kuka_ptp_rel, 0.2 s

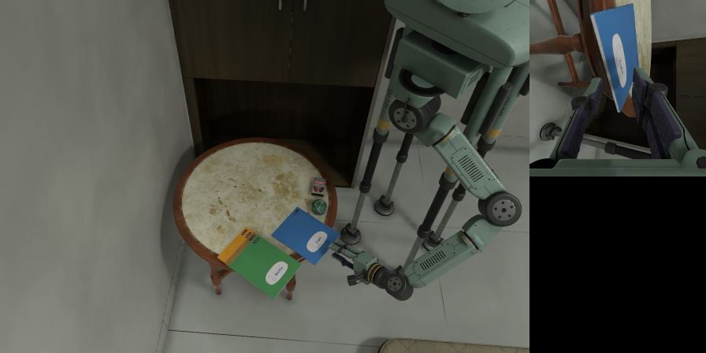R joints -97 67 132 98 42 62 37, 490 16 546, -1 -94 -35, -15 -34 93, 37. Torso joints 593. Base. Camera 1202 410 1933, -43 -45 -79, -72 69 0

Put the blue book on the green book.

PTP_REL {A1 -2.08, A2 -5.90, A3 0.50, A4 -8.86, A5 -6.13, A6 7.40, A7 3.32}
GRIP(32.0)
